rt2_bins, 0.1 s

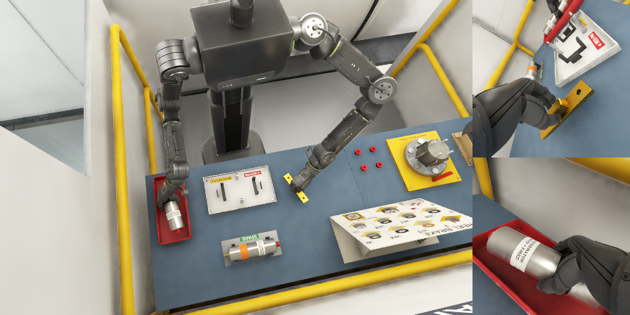R 369 -380 45, 34 9 -94, 11 -99 -5, 45, tips 13 11 105, 17 70 105, 3 68 106, -10 66 103, -23 76 91. L 432 156 60, 23 -1 -97, -34 93 -9, 11, tips 12 -27 104, 20 -50 105, 6 -51 105, -8 -36 46, -19 -36 42. Base. Camera 665 -182 1197, -35 10 -93, 26 97 1

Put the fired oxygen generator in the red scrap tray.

0 128 128 124 128 128 128 158 128 128 128 128 128 128 128 128 128 128 128 128 128 128 128 128 128 128 128 128 128 255 128 128 128 128 128 128 128 128 128 128 128 128 128 128 128 128 128 128
